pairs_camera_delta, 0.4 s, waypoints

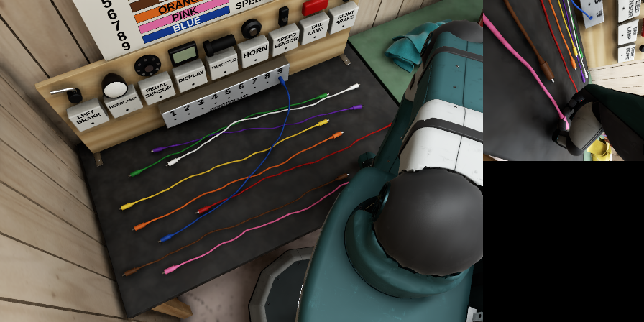R 394 37 1068, 56 29 78, -19 -87 46, 1, tips 18 35 106, 19 58 107, 7 44 74. Base. Camera 990, -4 -44 -90

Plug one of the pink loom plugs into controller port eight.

position x=+1 y=+2 z=+0 rotation rx=-0.2 ry=+0.1 rz=+0.0 grip=-1 thumb thumb_x=+2 thumb_y=+18 thumb_z=-10 index index_x=+3 index_y=-18 index_z=-11 middle middle_x=+0 middle_y=+0 middle_z=-5 | base forward=+0 left=+0 turn_left=+0.0
